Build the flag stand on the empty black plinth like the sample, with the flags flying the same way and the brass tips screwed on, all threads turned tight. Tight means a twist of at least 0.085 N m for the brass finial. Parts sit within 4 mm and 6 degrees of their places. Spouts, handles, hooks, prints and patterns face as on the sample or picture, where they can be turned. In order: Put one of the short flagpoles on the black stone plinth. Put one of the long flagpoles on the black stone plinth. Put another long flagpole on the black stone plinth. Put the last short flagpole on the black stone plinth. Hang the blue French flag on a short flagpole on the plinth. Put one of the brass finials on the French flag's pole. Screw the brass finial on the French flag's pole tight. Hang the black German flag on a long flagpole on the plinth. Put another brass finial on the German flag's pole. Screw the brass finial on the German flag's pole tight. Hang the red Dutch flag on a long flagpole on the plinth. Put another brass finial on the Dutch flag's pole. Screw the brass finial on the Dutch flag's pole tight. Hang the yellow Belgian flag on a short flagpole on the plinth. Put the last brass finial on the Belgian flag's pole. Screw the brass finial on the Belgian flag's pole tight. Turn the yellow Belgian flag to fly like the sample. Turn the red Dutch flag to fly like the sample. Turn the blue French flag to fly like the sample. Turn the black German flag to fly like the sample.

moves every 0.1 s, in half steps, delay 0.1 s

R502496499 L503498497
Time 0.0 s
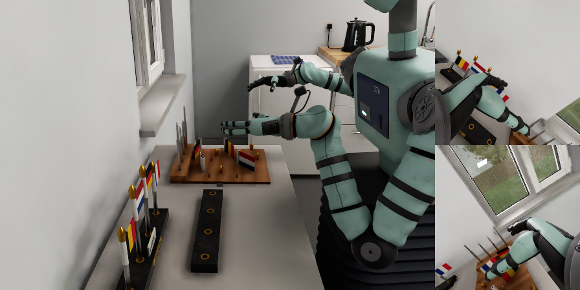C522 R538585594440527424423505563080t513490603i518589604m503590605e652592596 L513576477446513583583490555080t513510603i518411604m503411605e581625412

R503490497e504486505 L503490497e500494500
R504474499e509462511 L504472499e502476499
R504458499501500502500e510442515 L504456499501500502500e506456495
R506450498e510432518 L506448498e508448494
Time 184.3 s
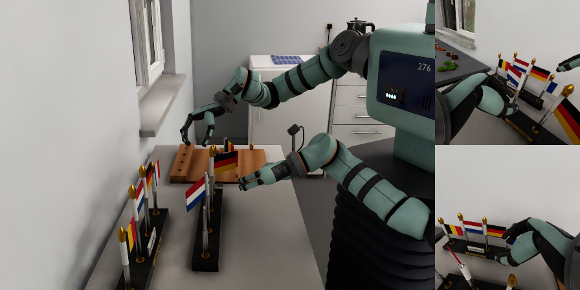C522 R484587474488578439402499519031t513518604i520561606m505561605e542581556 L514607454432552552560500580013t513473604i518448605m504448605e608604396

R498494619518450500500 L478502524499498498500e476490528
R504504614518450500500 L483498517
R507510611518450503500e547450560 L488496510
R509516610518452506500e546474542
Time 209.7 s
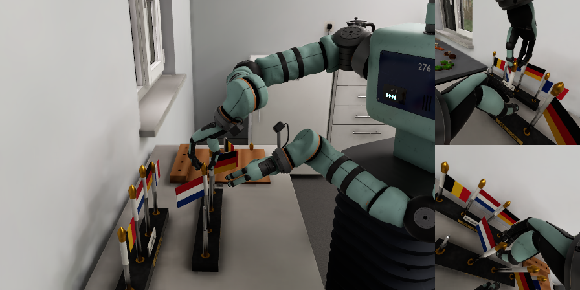C522 R491594450500600501404500527017t512524604i520554605m505553604e521557517 L508607460432553550559500581013t513473604i518448605m504448605e602602405

R503496503499390498500t500498501
R503496503499388498500i500501500
R501496502497388500500
R500496500497388500500
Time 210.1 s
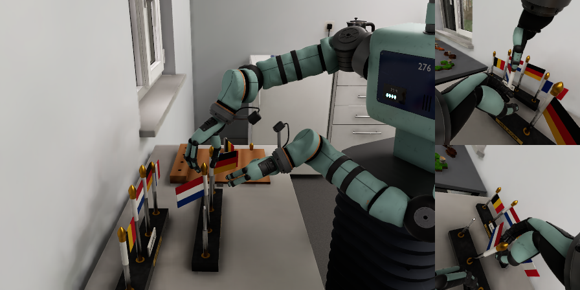C522 R491594450501600502413501451025t512521604i520558605m505558605e523562534 L508607460432553550559500581013t513473604i518448605m504448605e602602405

R500496497499388498500
R500496497499388498500e499508483
R502496499499388498500
R502496499500388500500
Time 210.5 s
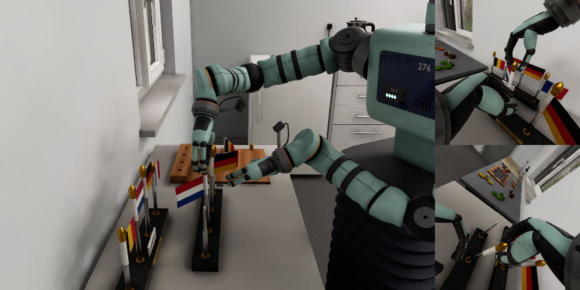C522 R491594450500600502480502402025t512520605i520559605m505559605e524562537 L508607460432553550559500581013t513473604i518448605m504448605e602602405

R502496499500388500500
R503496497499386498500
R503494497500386500500
R503496497500392500500
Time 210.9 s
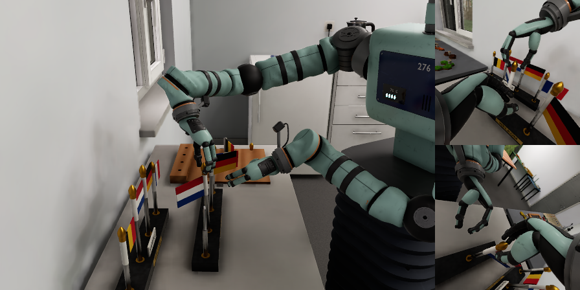C522 R490595450500600500561500421025t512520605i520559605m505559605e521559520 L508607460432553550559500581013t513473604i518448605m504448605e602602405

R504496499501410502500
R504494499503434503500
R504494502504464502500
hold
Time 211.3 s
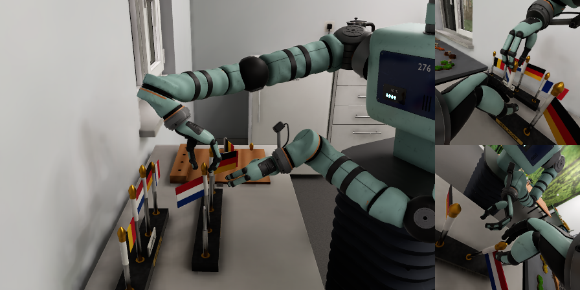C522 R490594449501600499597499477025t512520605i520559605m505559605e523549497 L508607460432553550559500581013t513473604i518448605m504448605e602602405

hold
hold
hold
hold
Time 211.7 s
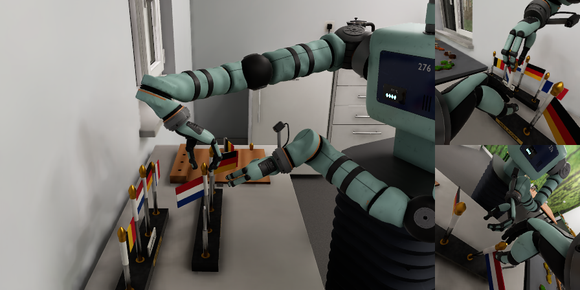C522 R490594450500600501598500482025t512520605i520559605m505559605e524548493 L508607460432553550559500581013t513473604i518448605m504448605e602602405

R507498502
R508498504
hold
hold
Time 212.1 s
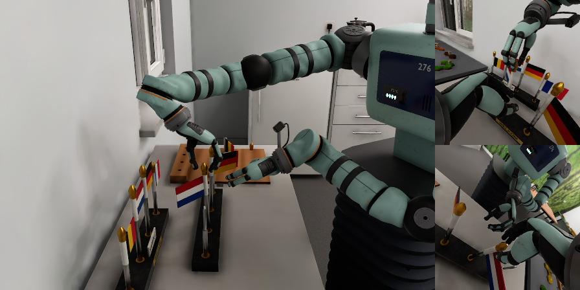C522 R491595450500600501598500482025t512520605i520559605m505559605e524549495 L508607460432553550559500581013t513473604i518448605m504448605e602602405

hold
hold
R506494500498500501500t501506500i500496500m500495500
hold
R506496500497500500500t500506500i500495500m500495500
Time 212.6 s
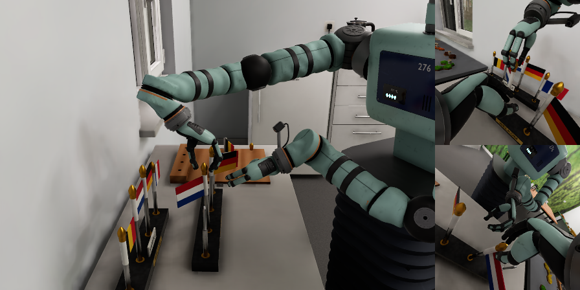C522 R491594450500600501598500482023t512522605i520558605m505557605e524549495 L508607460432553550559500581013t513473604i518448605m504448605e602602405

R506496500497502500500t500505500i500495500m500494500
Ri500495500
R504498502500504500500t500503499i500499500m500498499
R504500502500508500500t501510497i499497499m500497498
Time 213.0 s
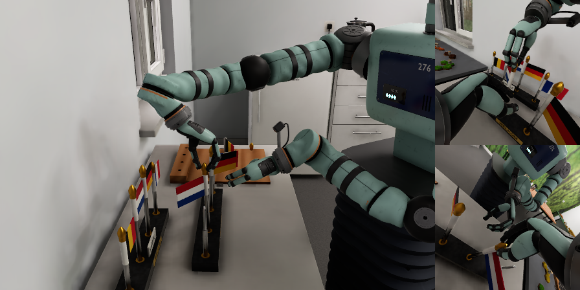C522 R491594450500600499598500481012t513527605i520553605m505552606e523549497 L508607460432553550559500581013t513473604i518448605m504448605e602602405

R506500500500514500500t502516494i499495498m499494497
R506500500500534500500i499494498m499493497
R505500503500558500500t502515494i499493497
R505500506500582500500m500493496
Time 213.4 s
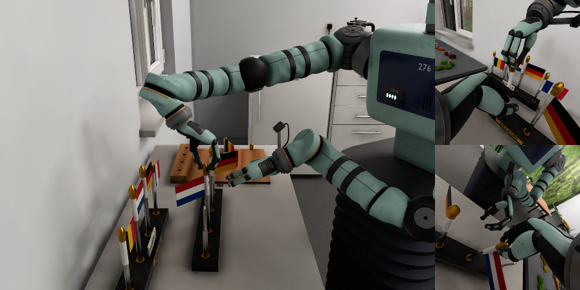C522 R491595450500600500594500467009t513530604i520552605m505551605e522552502 L508607460432553550559500581013t513473604i518448605m504448605e602602405

R507502505500600500500
R505500503499608498500m500493497
R504500502497610500500
R502500499497610500500
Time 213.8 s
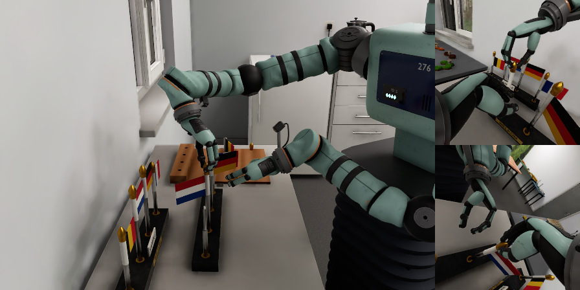C522 R492595451499600501550501413009t513530604i520552605m505551604e522561525 L508607460432553550559500581013t513473604i518448605m504448605e602602405

R502500499497610500500e516510562
R504500499497610500500
R504500499499610498500
R503502497500610500500e498502491
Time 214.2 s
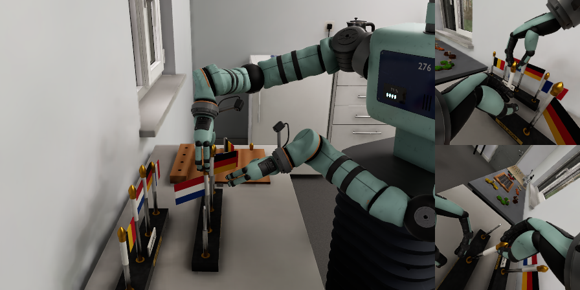C522 R492595451500600500469500405009t513530604i520552605m505551605e525562540 L508607460432553550559500581013t513473604i518448605m504448605e602602404

R502500499500610500500
R502500499498612501500
R502502499500612500500
R503500497501610502500
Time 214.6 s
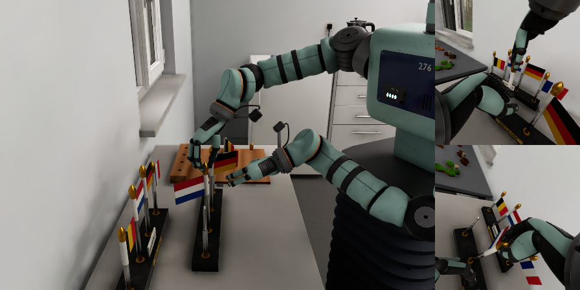C522 R492595451501600499409500459009t513530603i520552605m505551605e524562534 L508607460432553550559500581013t513473604i518448605m504448605e602602405

R503500497501606502500t501510497i499494499m500494498
R502500499501582502500t500504499i500498499m500498499
R502498499501552502500t500499500i500501500m500501500e491466455
R502496499503524500500t500499500i500502500
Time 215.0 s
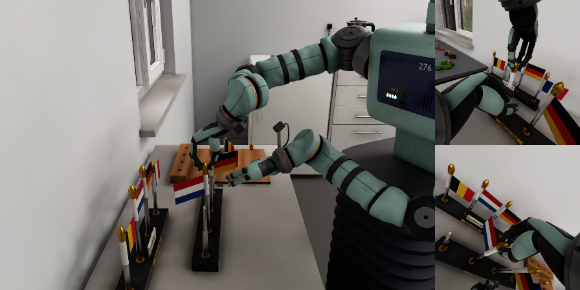C522 R492595450500600499405500532009t512530604i521552605m505551605e522558518 L508607460432553550559500581013t513473604i518448605m504448605e602602405

R500494500503502500500t501499500i500502500m500502500e496480493
R500492497500482500500t501498500i500503500m500502500
R500494497500462500500t501494500i500505500m500505500
R502496499500430500500t500494500
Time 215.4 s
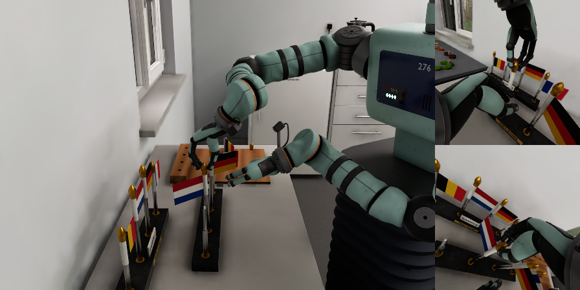C522 R491594450500600500407500536014t513528604i521555605m505554605e520554516 L508607460432553550559500581013t513473604i518448605m504448605e602602405

R503496500500402500500t500495500i499502500e513542575
R501496502498390501500t500497500
R501498502498388501500
R501496502498388501500
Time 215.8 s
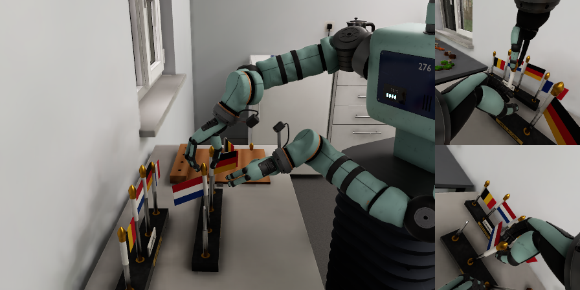C522 R491594450501600500404501471024t513522604i520558605m505558605e523561531 L508607460432553550559500581013t513473604i518448605m504448605e602602405

R503496500500386500500
R502496499500386500500t500499501
R499496498497388500500
R499496498499390498500e494508458
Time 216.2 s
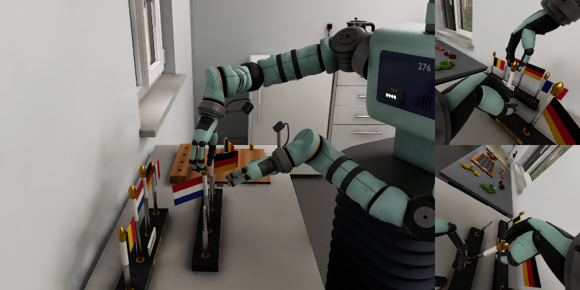C522 R491595450500600501451501413025t513521604i520558605m505558605e524561539 L508607460432553550559500581013t513473604i518448605m504448605e602602405

R502496499500388500500
R503496497500386500500
R503494497498388501500
R505496496500388500500
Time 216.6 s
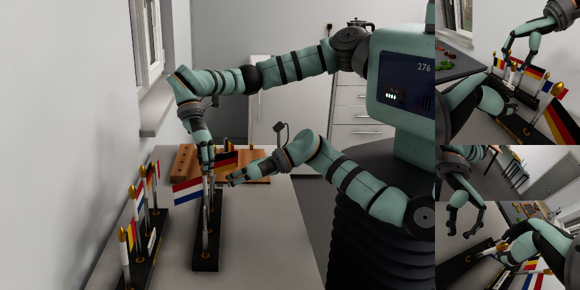C522 R491595450500600500543500410025t513520605i520558605m505558605e522560526 L508607460432553550559500581013t513473604i518448605m504448605e602602405

R503496497501392502500
R504494499503410503500
R504494499503434503500
R504496502503464503500
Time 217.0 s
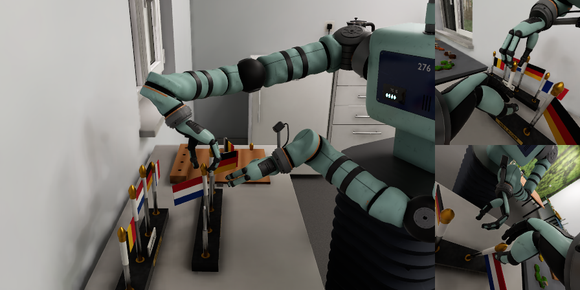C522 R491594450501600499594499466025t513520605i520558605m505558605e522552502 L508607460432553550559500581013t513473604i518448605m504448605e602602405

R503496503503488503500
R503496503
hold
Rt500504500i500499501m500498501
